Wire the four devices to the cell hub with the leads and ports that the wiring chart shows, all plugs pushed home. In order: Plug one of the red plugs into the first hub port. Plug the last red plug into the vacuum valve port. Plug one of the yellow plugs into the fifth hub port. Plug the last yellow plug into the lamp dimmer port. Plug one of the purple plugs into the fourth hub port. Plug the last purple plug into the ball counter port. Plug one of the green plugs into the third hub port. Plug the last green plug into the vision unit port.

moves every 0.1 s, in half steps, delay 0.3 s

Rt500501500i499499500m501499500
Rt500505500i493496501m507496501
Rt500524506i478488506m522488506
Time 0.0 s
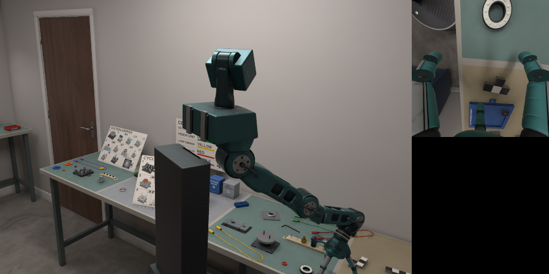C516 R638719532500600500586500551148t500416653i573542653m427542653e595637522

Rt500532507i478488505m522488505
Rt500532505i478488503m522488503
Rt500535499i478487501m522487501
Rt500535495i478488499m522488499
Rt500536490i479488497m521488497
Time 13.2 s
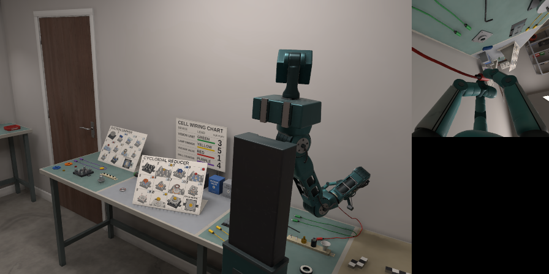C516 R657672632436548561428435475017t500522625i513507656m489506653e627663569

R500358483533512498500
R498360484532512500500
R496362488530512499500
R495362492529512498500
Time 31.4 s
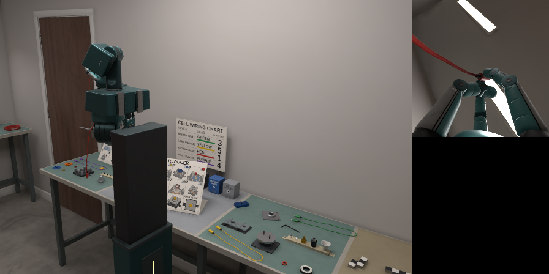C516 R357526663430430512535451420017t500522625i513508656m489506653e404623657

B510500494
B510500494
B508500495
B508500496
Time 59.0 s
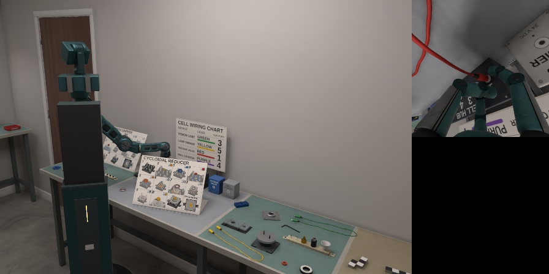C516 R457721773543581539524448582029t500522625i521512655m481511653e378652737

hold
hold
hold
R493502491503508497500
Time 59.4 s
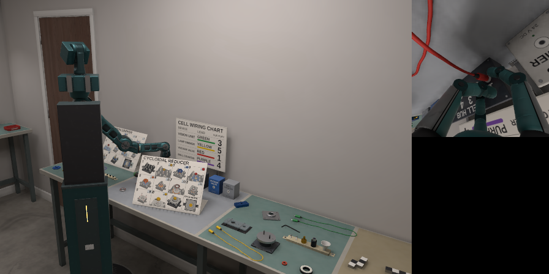C516 R457721773543581539524448582027t500522625i520512653m482510653e378652737

R485506483506514496500
R478508479508518497500
R482506480506518496500
R488504487503512497500
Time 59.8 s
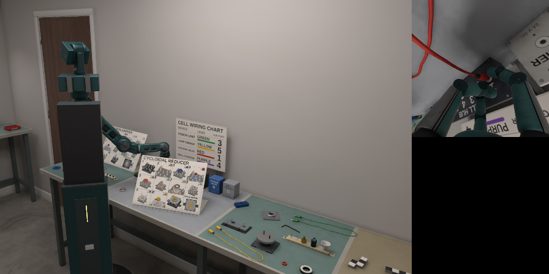C516 R456722772546580539528446579027t500522625i520512653m482510653e375655736

hold
hold
hold
hold
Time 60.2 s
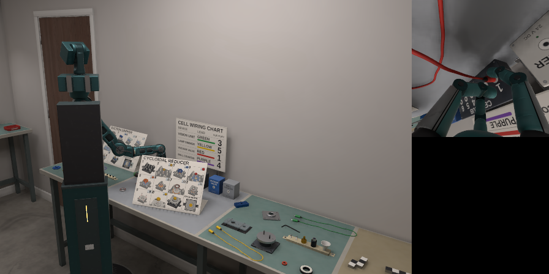C516 R453723769551578537533443575027t500522625i520512653m482510653e370659733

Ri491495500m509495500
Ri490494500
Ri490494500
hold
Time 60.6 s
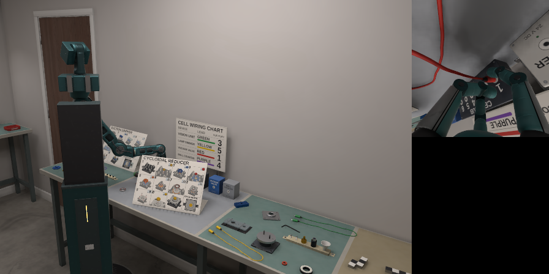C516 R453723769551578537533443575023t500522625i517510653m485508653e370659733

hold
Ri497498499m501499499
Ri496498498m502499499
Ri495497497m503498498
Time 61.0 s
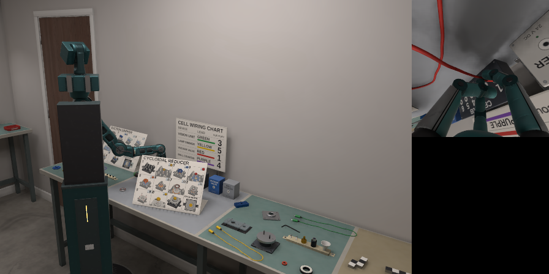C516 R453723769551578537533443575014t500522625i510506653m490506653e370659733

Ri494496496
Ri493496496m504498497
Ri493496496m504497497
hold
R500500500
R504500506
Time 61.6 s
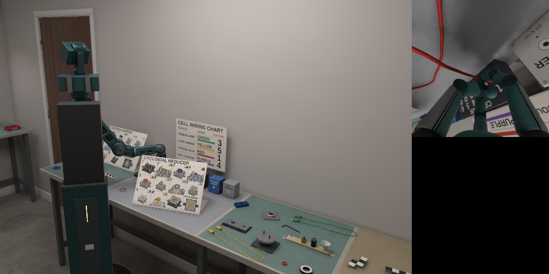C516 R453723769551578537533443575012t500522625i509505652m491505652e370659733

R508498512
R511494515
R512492518i501500501m500500501
R514494518m501500502
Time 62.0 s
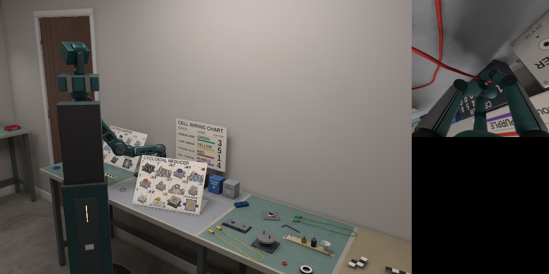C516 R454723769551578536534443575012t500522625i508505652m491505652e371658734

R515494521i502501502
R514492520m500500503
R514490520t500500499
R514490520i500500501m499501501
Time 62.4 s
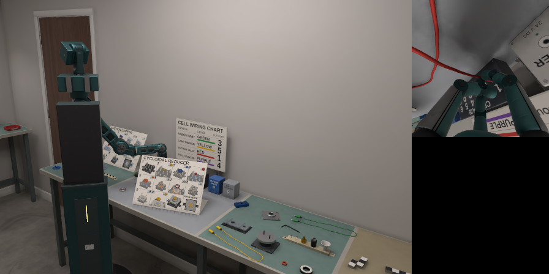C516 R454723770550579536534444575012t500522625i509505653m492505653e373657735

R512492520
R512492520
hold
R512496518
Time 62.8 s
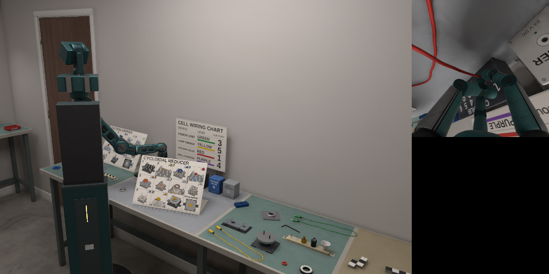C516 R455722771550579535535444575011t500522624i509505653m492505654e374656736

R512500518
R514502518
R514502518i500500499m499500499
Rm499501498
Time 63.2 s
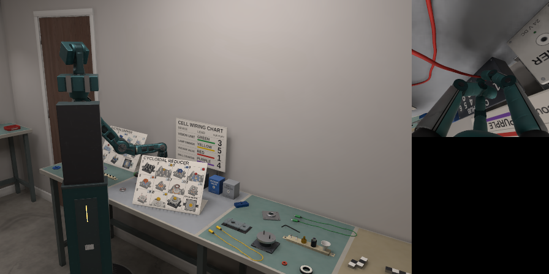C516 R455722771550579535534444575011t500522624i509505653m492505653e374656736

Rt500500501i500500499m498501498
R508500514i500500499
R504500506
R500502500i501500502m499500502
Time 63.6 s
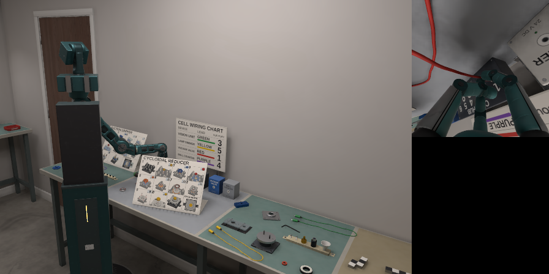C516 R455722771550579536534444575012t500522624i509505652m491505651e374656736

R496502494
Rt500500498m501499502
Rt500500499i498499500m503498502
Rm506497501
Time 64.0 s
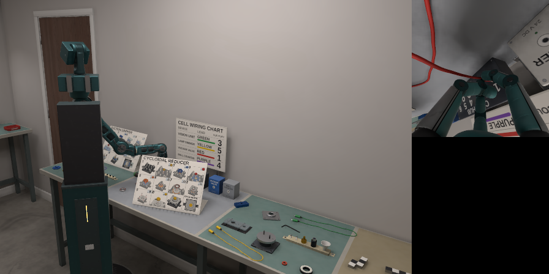C516 R455722770551578537533443575014t500522625i510506653m489506652e372657735

R499500497t500500501m507496499
Ri498499498m508496497
R499502502i496498497m506497495
Ri495497495m501500497
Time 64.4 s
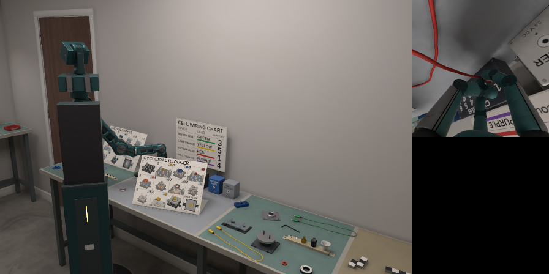C516 R454722770551578537533443575013t500522624i510506654m491505655e372658734

Ri494497495m496502498
Ri509505499m491505499
Ri509505499m491505499
Ri509505499m489506500
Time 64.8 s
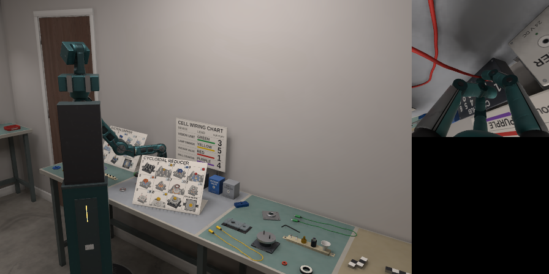C516 R454722770551578537533443575013t500522624i509505651m490506653e372658734

Ri509505502m494504501
Ri505503502
Rm501500500
Ri500500501
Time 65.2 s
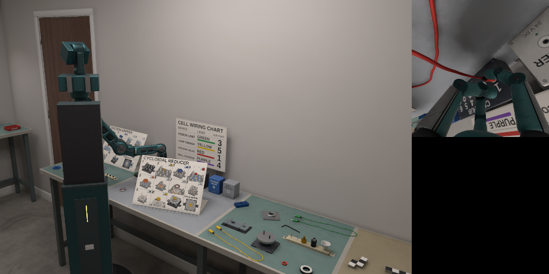C516 R454722770551578537533443575028t500522624i517510650m480512653e372658734

hold
hold
hold
R498496499
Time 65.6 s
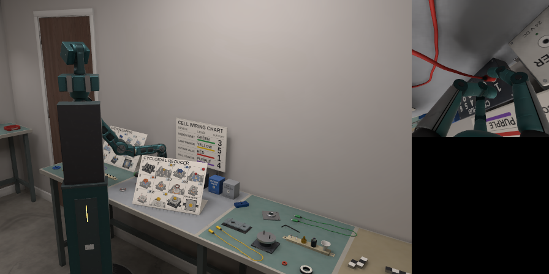C516 R454722770551578537533443575029t500522624i520512652m480512653e372658734

R494490498
R491480496499496502500
R485472499497490501500
R477464500495478502500
R468462500492468505500
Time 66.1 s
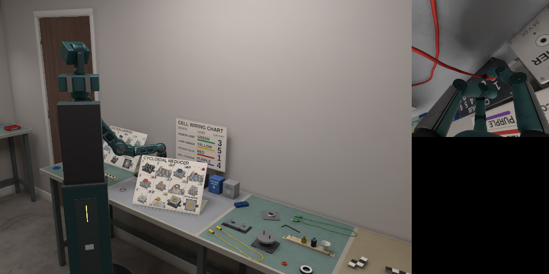C516 R453719770550578537532443576029t500522624i520512652m480512653e371659734

R460464499491456507500
R454470502488448508500
R451480500489442511500
R449488500489440511500
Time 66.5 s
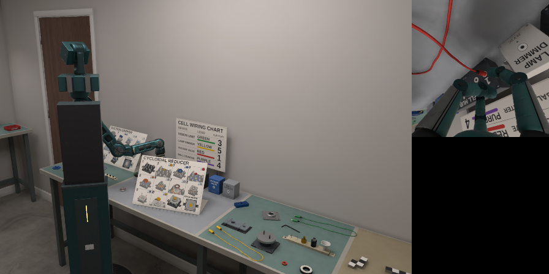C516 R447713770539582543517448584029t500522624i520512652m480512653e368661732

R448494497492440510500
R446496496493440508500
R445498494495440509500
R445500494495440509500
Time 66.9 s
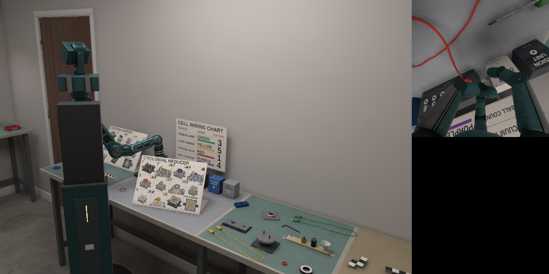C516 R435710770513587548483455588029t500522624i520512652m480512653e366662731

R445500494493440508500
R445502494493440508500
R445502492495440507500
R446502490495440507500
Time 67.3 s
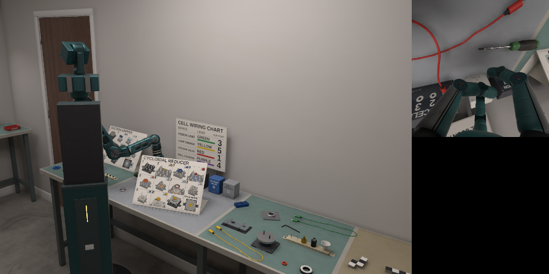C516 R423709768487589543449457575029t500522624i520512652m480512653e363664730

R446506490495440507500
R448510491495440507500
R447514492496438505500
R448518491496440505500
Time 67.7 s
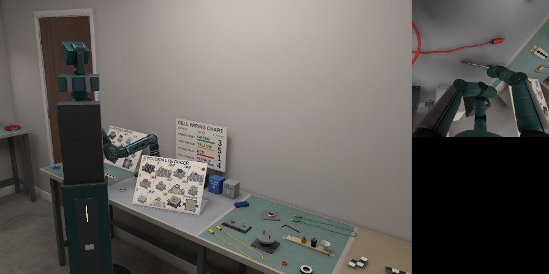C516 R411710766467590529424456548029t500522624i520512652m480512653e359666729

R454520491496448505500
R464520493497456503500
R474516494499468502500
R482512495499480502500
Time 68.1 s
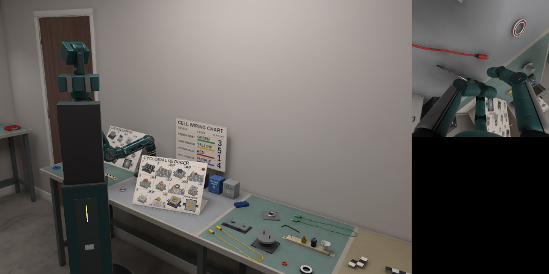C516 R400714764455589509412454514029t500522624i520512652m480512653e354667729

R493506497500490500500
hold
R500498500500500500500
hold
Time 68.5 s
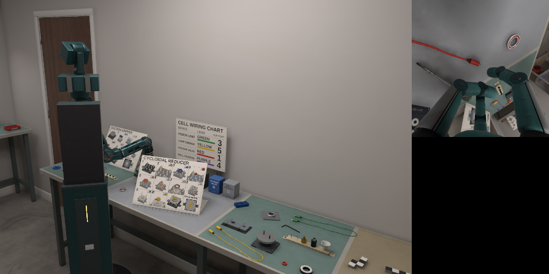C516 R396716763453588500412453499029t500522624i520512652m480512653e352668728

R500502500
R502512501500504500500
R502524501500510500500
R500540500499514502500
